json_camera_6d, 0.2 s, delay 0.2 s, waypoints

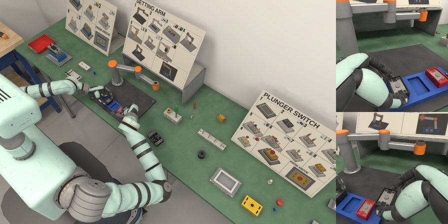R -205 -13 1189, -55 0 84, 63 -66 41, 21, tips 13 16 104, 13 61 105, 5 37 53. L -319 -64 1282, 55 75 36, -63 66 -41, 21, tips 13 -16 104, 13 -61 106, 5 -38 52. Base. Camera 1089, 0 -53 -85
{"right": {"position": [-0.205, -0.013, 1.189], "rotation": [-0.549, -0.752, -0.364, 0.629, -0.659, 0.412], "gripper": 0.021, "thumb": [0.013, 0.016, 0.104], "index": [0.013, 0.061, 0.105], "middle": [0.005, 0.037, 0.053]}, "left": {"position": [-0.319, -0.064, 1.282], "rotation": [0.549, -0.004, -0.836, -0.627, 0.660, -0.414], "gripper": 0.021, "thumb": [0.013, -0.016, 0.104], "index": [0.013, -0.061, 0.106], "middle": [0.005, -0.038, 0.052]}, "base": [0.000, 0.000, 0.000]}

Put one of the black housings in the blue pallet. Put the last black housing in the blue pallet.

{"right": {"position": [-0.205, -0.013, 1.189], "rotation": [-0.550, -0.752, -0.364, 0.629, -0.659, 0.412], "gripper": 0.006, "thumb": [0.015, 0.031, 0.101], "index": [0.014, 0.046, 0.101], "middle": [0.005, 0.038, 0.053]}, "left": {"position": [-0.319, -0.061, 1.287], "rotation": [0.550, -0.007, -0.835, -0.623, 0.663, -0.415], "gripper": 0.006, "thumb": [0.014, -0.030, 0.102], "index": [0.015, -0.046, 0.103], "middle": [0.005, -0.038, 0.052]}, "base": [0.000, -0.001, 0.000]}
